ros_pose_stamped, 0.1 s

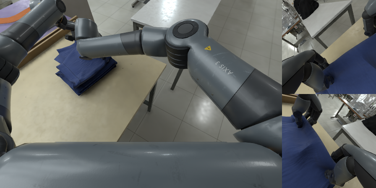R 600 206 82, -12 6 -99, 97 -19 -13, 4, tips 16 42 121, 25 62 124, 6 62 125, -14 58 121. L 711 346 82, -12 8 -99, -79 59 14, 4, tips 17 -40 122, 25 -61 125, 6 -61 125, -13 -56 121. Base. Head 0 62. Camera 115 0 562, 47 0 -88, 0 -100 0
right_pose: {position: {x: 0.5998, y: 0.2062, z: 0.0819}, orientation: {x: -0.770, y: -0.634, z: 0.025, w: 0.061}}
right_gripper: {position: 0.0037}
right_thumb: {thumb_x: 0.0159, thumb_y: 0.0415, thumb_z: 0.1212}
right_index: {index_x: 0.0249, index_y: 0.0619, index_z: 0.1243}
right_middle: {middle_x: 0.0056, middle_y: 0.0615, middle_z: 0.1246}
right_ring: {ring_x: -0.0135, ring_y: 0.0578, ring_z: 0.1212}
left_pose: {position: {x: 0.7112, y: 0.3459, z: 0.0815}, orientation: {x: 0.448, y: -0.891, z: -0.062, w: 0.038}}
left_gripper: {position: 0.0041}
left_thumb: {thumb_x: 0.0170, thumb_y: -0.0399, thumb_z: 0.1219}
left_index: {index_x: 0.0247, index_y: -0.0605, index_z: 0.1247}
left_middle: {middle_x: 0.0056, middle_y: -0.0606, middle_z: 0.1246}
left_ring: {ring_x: -0.0134, ring_y: -0.0559, ring_z: 0.1213}
base: {forward: 0.0000, left: 0.0000, turn_left: 0.000}
head: {pan: 0.000, tilt: 1.082}

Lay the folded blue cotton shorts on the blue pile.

right_pose: {position: {x: 0.6007, y: 0.2053, z: 0.0821}, orientation: {x: -0.771, y: -0.634, z: 0.026, w: 0.058}}
right_gripper: {position: 0.0000}
right_thumb: {thumb_x: 0.0209, thumb_y: 0.0646, thumb_z: 0.1098}
right_index: {index_x: 0.0230, index_y: 0.0442, index_z: 0.1173}
right_middle: {middle_x: 0.0056, middle_y: 0.0514, middle_z: 0.1204}
right_ring: {ring_x: -0.0136, ring_y: 0.0569, ring_z: 0.1212}
left_pose: {position: {x: 0.7125, y: 0.3451, z: 0.0812}, orientation: {x: 0.447, y: -0.891, z: -0.061, w: 0.037}}
left_gripper: {position: 0.0000}
left_thumb: {thumb_x: 0.0206, thumb_y: -0.0664, thumb_z: 0.1089}
left_index: {index_x: 0.0228, index_y: -0.0423, index_z: 0.1177}
left_middle: {middle_x: 0.0056, middle_y: -0.0515, middle_z: 0.1203}
left_ring: {ring_x: -0.0135, ring_y: -0.0552, ring_z: 0.1206}
